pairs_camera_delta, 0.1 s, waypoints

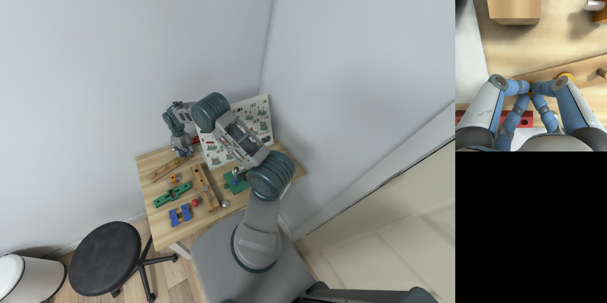R -237 9 958, 0 61 79, -95 -25 19, 12, tips 0 -17 155, 14 0 155, 0 14 155, -17 0 155. Base. Head -28 52. Camera 794, 0 -62 -79

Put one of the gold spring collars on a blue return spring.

position x=+0 y=-5 z=-6 rotation rx=+0.6 ry=-0.3 rz=+0.2 grip=-12 thumb thumb_x=+0 thumb_y=+5 thumb_z=-3 index index_x=-11 index_y=+0 index_z=-6 middle middle_x=+0 middle_y=-11 middle_z=-6 ring ring_x=+10 ring_y=+0 ring_z=-5 | base forward=+0 left=+0 turn_left=-0.1 | head pan=+0.1 tilt=+0.0
